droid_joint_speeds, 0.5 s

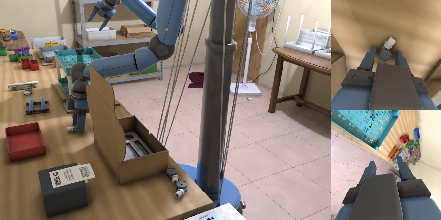R joints 5 -7 136 -15 -91 -89, 469 -308 336, 57 -31 -76, 78 -8 62, 60. L joints 0 4 74 -4 -71 28, 474 229 21, 12 7 -99, 44 -90 -1, 56. Torso joints 798. Base. Camera 175 1362 617, -4 -91 -42, -100 4 2

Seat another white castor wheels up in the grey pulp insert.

[0.00, 0.00, 0.00, 0.00, 0.00, 0.00, 0.36, -0.30, -0.37, 0.14, -0.85, 0.88, 0.80, 0.41, 0.000, 0.000, 0.000, 0.000]
